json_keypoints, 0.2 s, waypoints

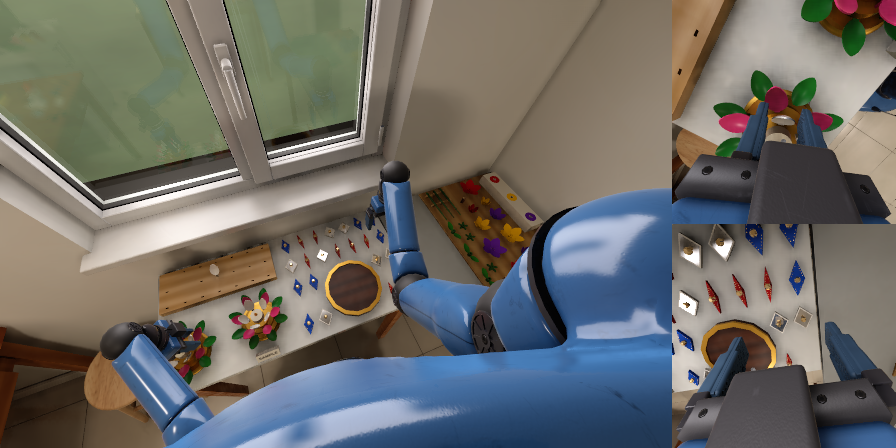R 523 -341 964, 0 0 -100, 0 -100 0, 94. L 379 337 866, 12 -22 -97, -91 -41 -2, 37. Base. Camera 97 -23 1705, 52 -18 -83, -33 -94 0
{"right": {"points": [523.5, -340.8, 1083.8, 523.4, -283.8, 963.8, 523.4, -397.8, 963.8]}, "left": {"points": [364.7, 363.4, 982.0, 352.6, 325.3, 865.4, 404.7, 348.8, 866.3]}, "base": [0.0, 0.0, 0.000]}

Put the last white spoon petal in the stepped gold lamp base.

{"right": {"points": [523.5, -340.9, 1083.7, 523.5, -283.9, 963.7, 523.5, -397.9, 963.7]}, "left": {"points": [363.9, 363.8, 986.8, 351.8, 325.7, 870.1, 403.9, 349.1, 871.0]}}
